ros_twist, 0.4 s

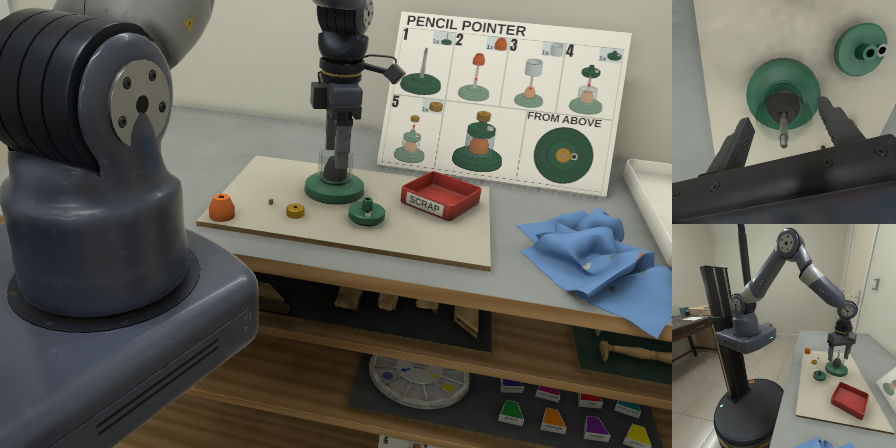R 573 92 82, -1 0 -100, -70 -71 1, 72. Base. Camera -215 -417 451, 74 47 -47, 56 -83 5

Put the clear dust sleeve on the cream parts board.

twist: {linear: {x: 0.000, y: -0.001, z: -0.027}, angular: {x: 0.00, y: 0.00, z: 0.00}}
gripper: {position: 0.072}
cmd_vel: {linear: {x: 0.000, y: 0.000}, angular: {z: 0.000}}
